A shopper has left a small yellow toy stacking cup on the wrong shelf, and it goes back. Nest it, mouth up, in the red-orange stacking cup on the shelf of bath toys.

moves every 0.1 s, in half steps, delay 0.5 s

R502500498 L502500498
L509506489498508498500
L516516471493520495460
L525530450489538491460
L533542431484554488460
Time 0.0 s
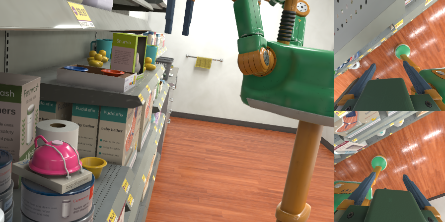C513 R581507618500600499557501582080e624472607 L505507507501600499557500582080e550468521

L535554418481562482481e508502513
L532562415477564481500e494510527
L525568416475564479500e489512526
L517572419475564479500
L512574424475562479500
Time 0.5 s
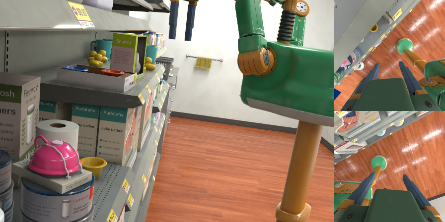C513 R580507618500600499557501582080e624472607 L509512500504600494571501570047e552467521

L506576424475560479500
L498578430475560477500
L491580435475558477500
L484582442475558477500e447520497
L476584447477560477500e437530501
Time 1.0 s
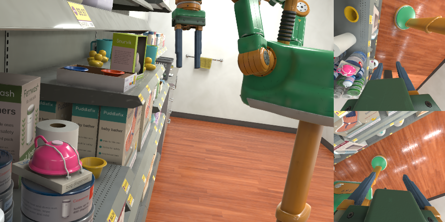C513 R580507618500600499557501582080e624472607 L515529479512595471597494522038e551468524

L471584454477560477500e428546508
L470582458477560477500e422566517
L466582462479560477500e423584525
L463580465478560475500
L460576471478560475500
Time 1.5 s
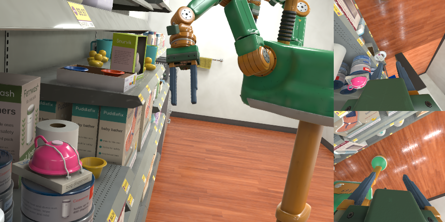C513 R580507618500600499557501582080e624472607 L513552460509582443591469471038e538473523

L458574476478560475500
L457570480479560477500
L458568486479558477500
L456562492479558477500
L457556494479558479500
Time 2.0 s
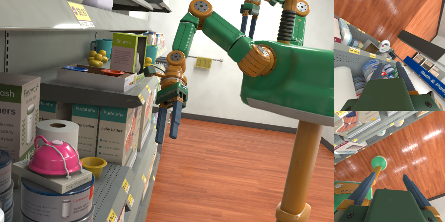C513 R580507618499600499557501582080e624472607 L505570451495569428560444443038e522490527

L458550500479558481500
L458544504477556483500
L459538510478556485500
L462534515480554487500
L463530521480554489500
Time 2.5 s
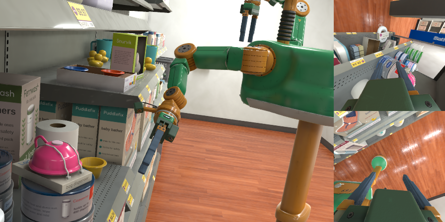C513 R580507618500600499557501582080e624472607 L492589446468557424507422438038e520530536

L465524527480554489500
L468520533480556489500
L471516536482554488500
L473512540482554488500
L476508546480554489500
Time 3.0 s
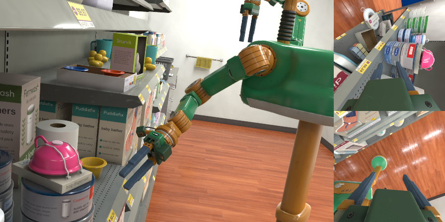C513 R580507618500600499557501582080e624472607 L483598449444551434472414457038e531551535

L477506552478556489500e549532461
L479504555476556489500
L480502561474556489500
L481498565472556490500
L482496573468556490500
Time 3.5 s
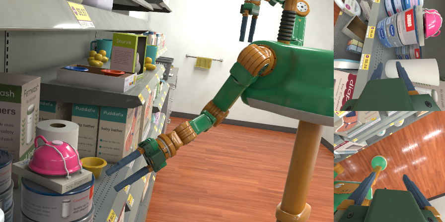C513 R580507618500600499557501582080e624472607 L475603458424549458449414491038e545565527

L483496579467556493500
L485496583467554493500
L485496583467552493500
L488498572473542494500
L492498556479532495500
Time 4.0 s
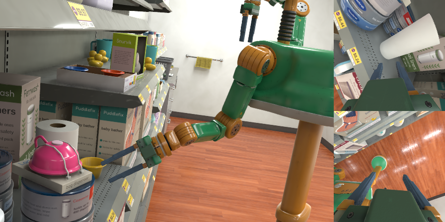C513 R580507618500600499557501582080e624472607 L469604474416552487447424537038e555571518

L495498533488520498500
L498498512
hold
hold
hold
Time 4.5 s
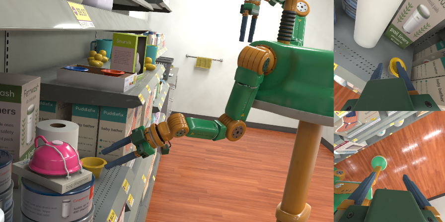C513 R580507618500600499557501582080e624472607 L466604495419558508467442575038e558572515

hold
L493516505
L483532508
L473542510
L469542506
L471534506
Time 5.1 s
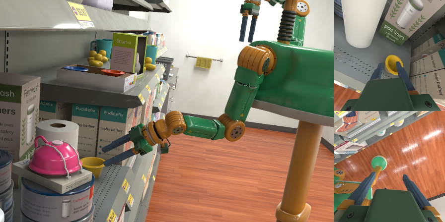C513 R580507618500600499557501582080e624472607 L465603498420558511471445579038e557572515

L476524503
L488512502
hold
hold
L502498500500500500470
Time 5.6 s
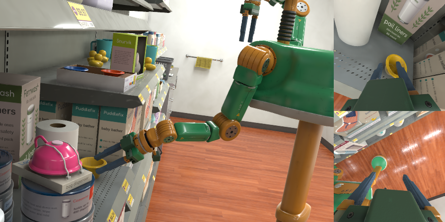C513 R580507618500600499557501582080e624472607 L458613500420558511471445579038e552571513

hold
hold
hold
hold
hold
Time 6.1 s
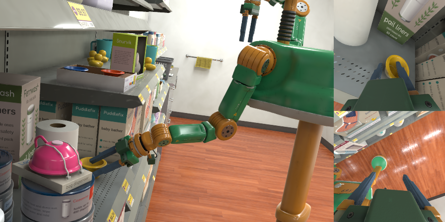C513 R581507618500600499557501582080e624472607 L456614500420558511471445579037e550571513

L504488497498500500495
L506474497e498498514
L508460497
L510452497
L512458496
L512470498500500500500
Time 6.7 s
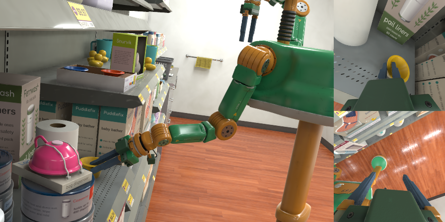C513 R580507618500600499557501582080e624472607 L456614500420559510471446579012e550571513

hold
hold
hold
L502498500
hold
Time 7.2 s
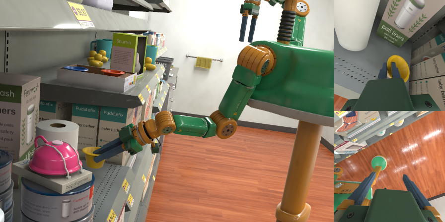C513 R580507618500600499557501582080e624472607 L459604499420559510471446579012e551570516

hold
hold
L502500498
L502490502499498496500
L505472507499496492500
L512446514498494486500
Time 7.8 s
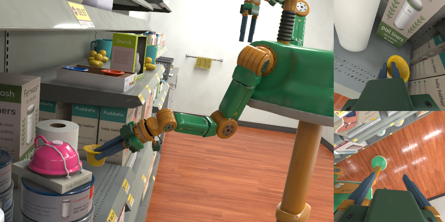C513 R580507618500600499557501582080e624472607 L459603500420559510471446579012e551570516

L519422520496490484500
L525404521494484485500
L529396522492482489500e474478534
L531392522492478497500e482486517
L533392522489478506500e487490510
L536392523488478512500e490488514
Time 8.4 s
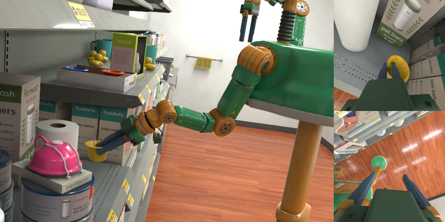C513 R580507618500600499557501582080e624472607 L460596502424565507465450579012e548568522

L538394525486478516500e495484525
L538394529485480522500
L537396535484482529500e506488525
L534400544487486534500e504492514
L530406552489490536500e503496510
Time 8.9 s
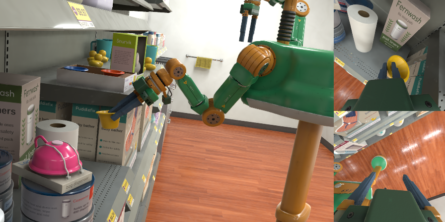C513 R580507618500600499557501582080e624472607 L467569508427568488449459576012e543564528

L516416568497498535500e493494507
L500432587505508534500e489488510
L480454600513518522500e493480519
L460478607519526505500e481470523
L448496602519530491500e467462521
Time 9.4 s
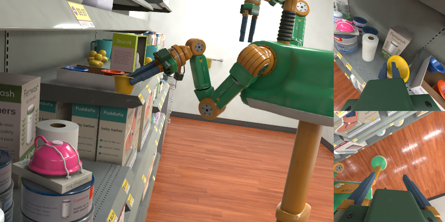C513 R581507618500600499557501582080e624472607 L476545516419550469446457572012e544561533

L442510591518530481500e467456521
L445516580515528474500e469450523
L449516570510522472500e461446513
L461514552507516475500e460450506
L470510534505512481500
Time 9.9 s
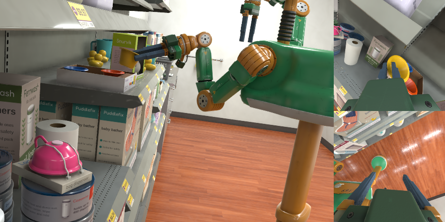C513 R581507618500600499557501582080e624472607 L472530542409535479462442572012e539554539

L485506520504508487500
L493502509501504496500
hold
L502500498
hold
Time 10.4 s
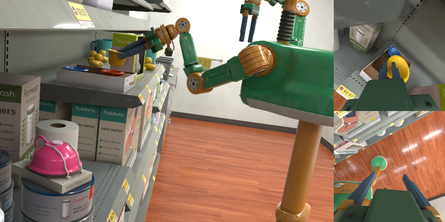C513 R580507618499600499557501582080e624472607 L460534559417556498460444573012e531541542

L500508498
L500520498
L500532500
L500538500
L502536498
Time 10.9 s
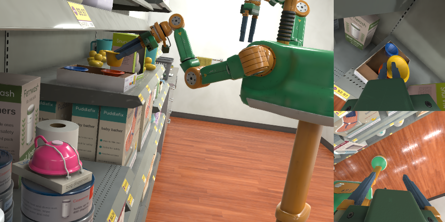C513 R581507618500600499557501582080e624472607 L458535561419559501460444573012e530540542

L501530496
L502520498
L502508498
hold
hold
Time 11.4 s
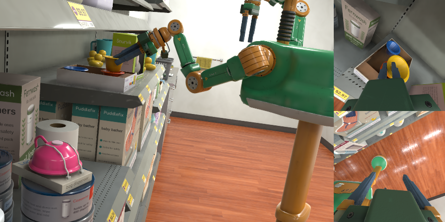C513 R581507618500600499557501582080e624472607 L458542562419559501460444573012e532545541

hold
hold
L501498494
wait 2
L503500495498500500500
hold
L502500498500500500510
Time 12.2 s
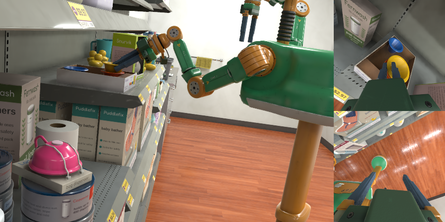C513 R581507618500600499557501582080e624472607 L458545562419559501460444573012e533547541

L502500498500500500508
hold
L505498491
L508494487
L514492486
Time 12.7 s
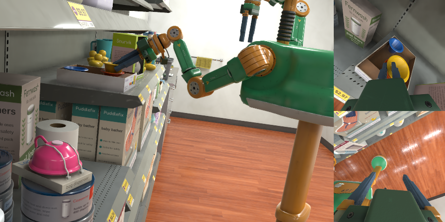C513 R581507618500600499557501582080e624472607 L458545561419559500460445573012e533547540

L518490487502500500515
L529484490
L541476490500500502500
L551470487501504508500
L554470482504506514540
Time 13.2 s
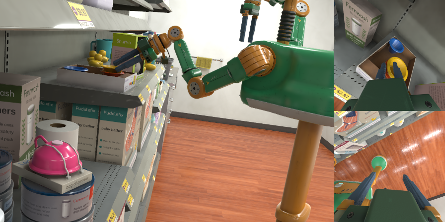C513 R581507618500600499557501582080e624472607 L459544560419559501461445574020e534547540

L544478480504506514540
L526488482504506512525
L510496488
hold
hold
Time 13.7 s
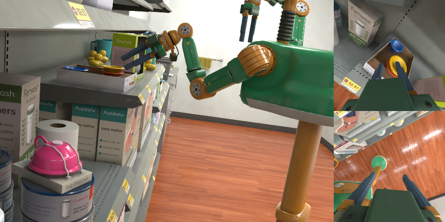C513 R581507618500600499557501582080e624472607 L469538558417555503465442574045e537550541

L502500498
hold
hold
hold
hold
